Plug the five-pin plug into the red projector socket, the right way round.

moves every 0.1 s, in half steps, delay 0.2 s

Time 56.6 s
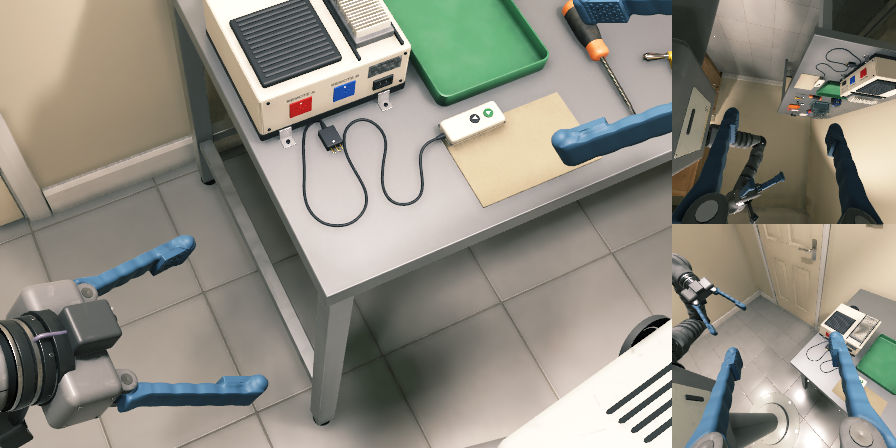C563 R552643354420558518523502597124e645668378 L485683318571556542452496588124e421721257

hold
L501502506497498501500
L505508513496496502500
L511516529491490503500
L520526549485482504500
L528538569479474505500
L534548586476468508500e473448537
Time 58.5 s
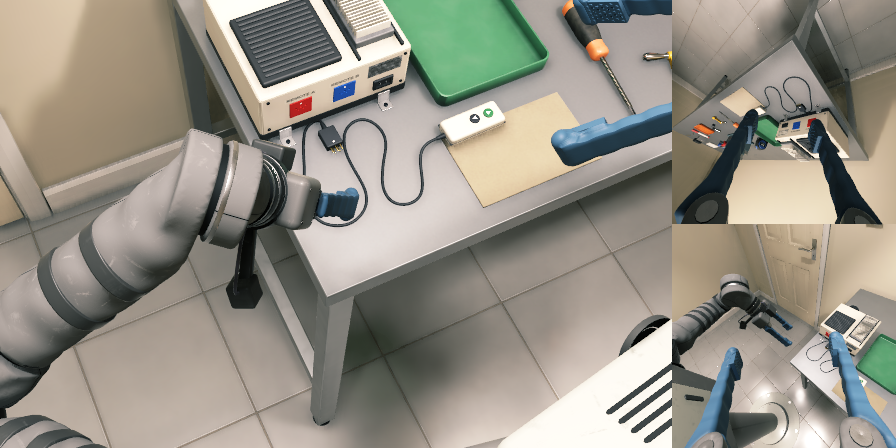C563 R552643354420558518523502597124e645668378 L504714367529584545407514533068e424704302

L533576587491452510500e553446586
L530578585493452510500e558446582
L526580583495452511500e564450580
L521584579495452511500e570452576
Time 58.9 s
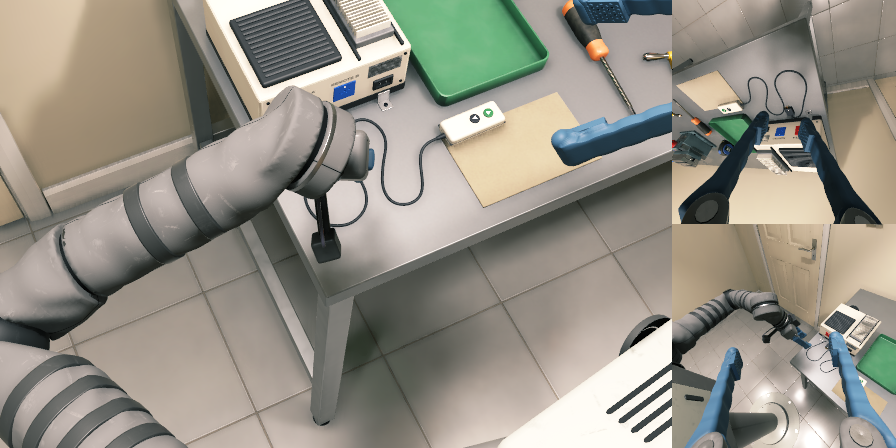C563 R552643354420558518523502597124e645668378 L510727383512589543401511505044e433697318

L517582572498454511500e571460567
L509578562499458509500e566466556
L504564548500466507500e554476541
L501546534501476506500e540484530
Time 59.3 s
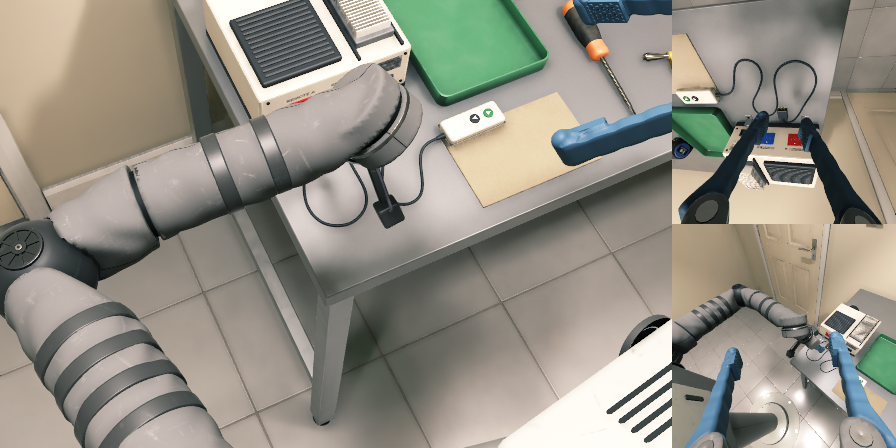C563 R552643354420558518523502597124e645668378 L514741396494591541403504477044e444689332

L501526520e525492517
L502512508502494501500e512496508
hold
hold
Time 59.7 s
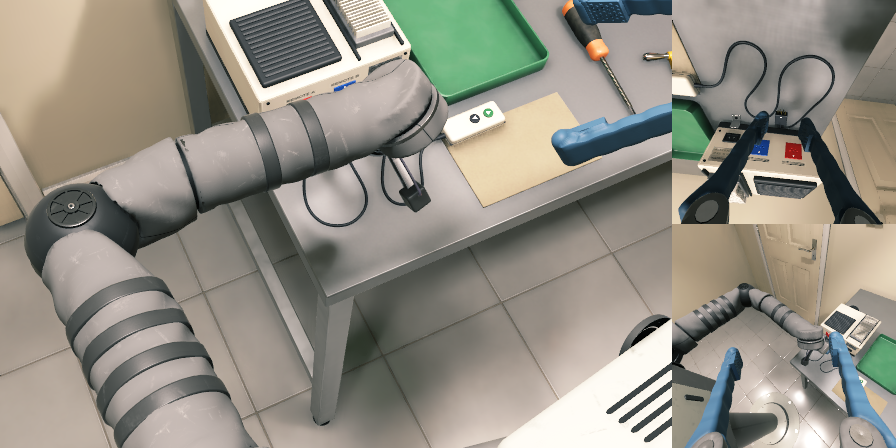C563 R552643354420558518523502597124e645668378 L514751403484591538408500461044e452686338

hold
L499502504497500498500
L497506508491500496500e503492502
L494514516484498492500e508488506
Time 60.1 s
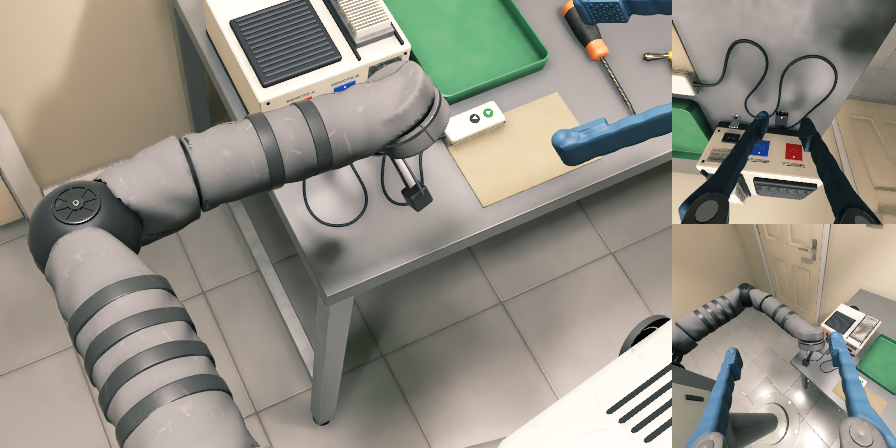C563 R552643354420558518523502597124e646668378 L515751404483591539408500460044e453686338

L493520522476498489500
L490524529468496486500
L488526533465496484500
L488528533463496483500
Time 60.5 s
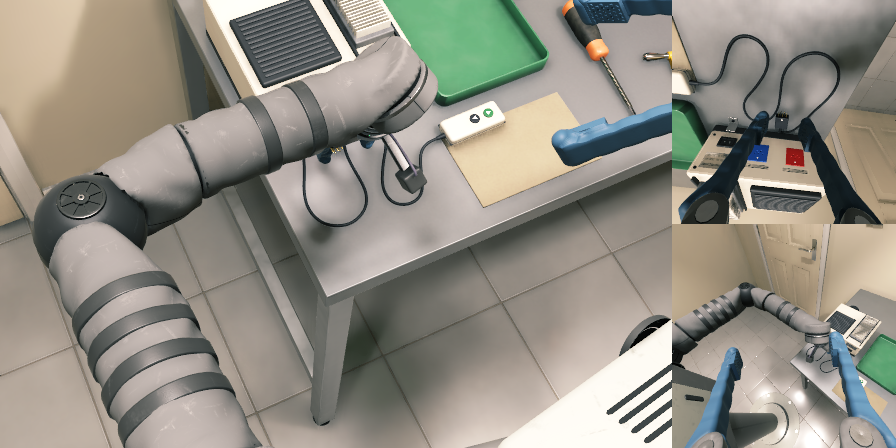C563 R552643354420558518523502597124e645668378 L514754406487595529409500459044e454684339

L488530533463496483500
L489532531471498485500
L491536528481498489500
L491532520489498495500
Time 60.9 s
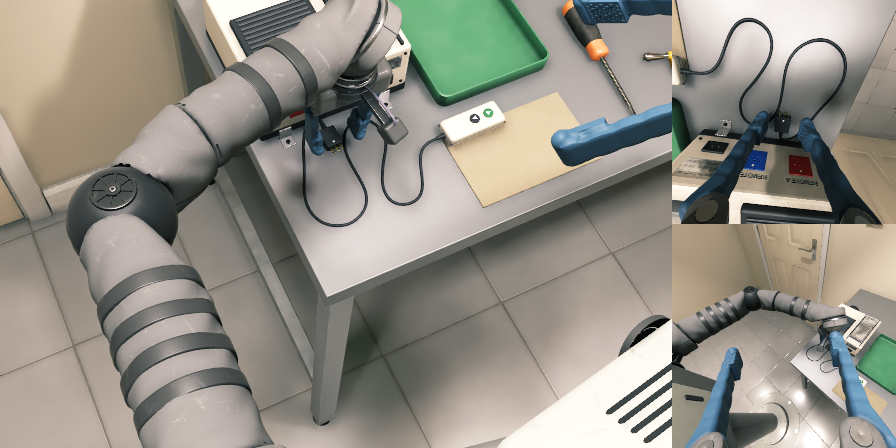C563 R552643354420558518523502597124e645668378 L511758412497600507410500457044e460686342

L493526514
hold
hold
hold
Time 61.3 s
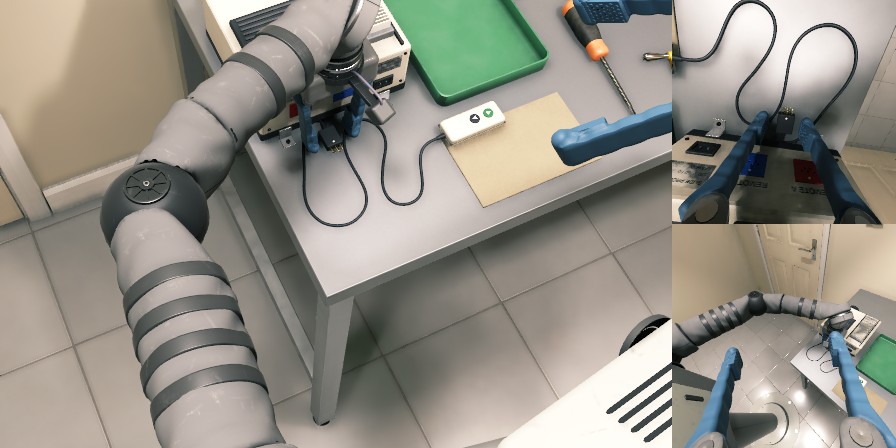C563 R552643354420558518523502597124e645668378 L510764415500600499410500456044e467689345

L499504502502500501460
L499504502502500501460
L499504502500500500460
hold
hold
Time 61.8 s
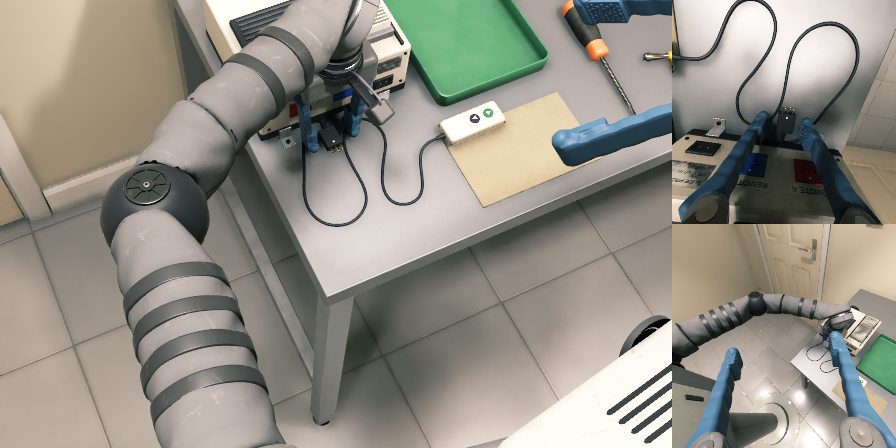C563 R552643354420558518523502597124e645668378 L510764416501600500410501456044e467689345

hold
hold
L498504499501500503490
L498502499501500503476
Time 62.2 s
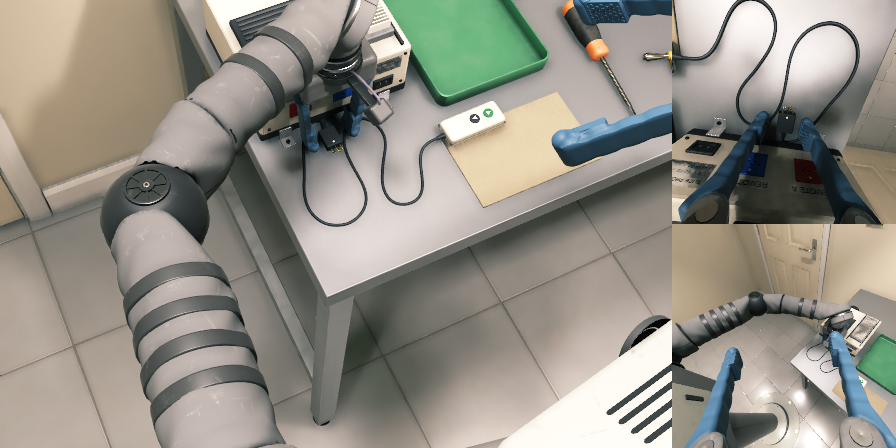C563 R552643354420558518523502597124e646668378 L510764416501600500410501457043e467689345

L498502499
hold
hold
hold
